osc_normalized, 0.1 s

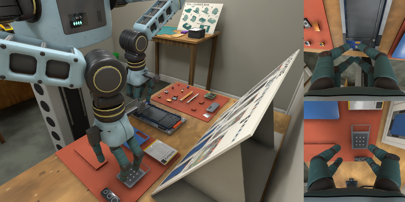R 410 -268 63, 0 1 -100, 97 -23 0, 61, tips 19 -39 131, 19 39 131, -19 39 131, -19 -39 131. L 296 28 47, -1 13 -99, -20 -97 -13, 16, tips 19 15 131, 19 -17 131, -19 -6 130, -19 6 130. Base. Camera 625 -497 405, -41 76 -51, 88 47 -2

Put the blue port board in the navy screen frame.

[0.000, 0.000, 0.000, 0.000, 0.000, 0.000, -0.11, 0.000, 0.000, 0.000, 0.000, 0.000, 0.000, 0.000, 0.000, 0.000, 0.000, 0.000, 0.000, -0.005, 0.002, -0.023, 0.000, 0.000, 0.000, 0.98, 0.000, 0.000, 0.000, 0.000, 0.000, 0.000, 0.000, 0.000, 0.000, 0.000, 0.000, 0.000, 0.000, 0.000, 0.000]
